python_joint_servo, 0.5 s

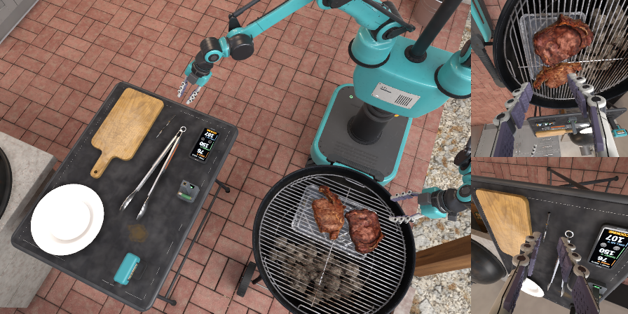R joints 50 51 120 2 62 -43, 536 -773 850, 32 -34 -88, 18 94 -30, 29. L joints 2 40 124 28 86 -82, 656 83 882, 9 -46 -88, 98 19 0, 60. Torso joints 73. Camera 1162 -276 2059, -36 -16 -92, -41 91 0
right.servo_j([0.875, 0.895, 2.094, 0.030, 1.082, -0.750])
right.gripper.move(0.029)
left.servo_j([0.039, 0.702, 2.156, 0.482, 1.498, -1.439])
left.gripper.move(0.060)
torso.move(0.073)

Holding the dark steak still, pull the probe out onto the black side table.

right.servo_j([0.875, 0.829, 2.075, 0.030, 1.083, -0.750])
right.gripper.move(0.060)
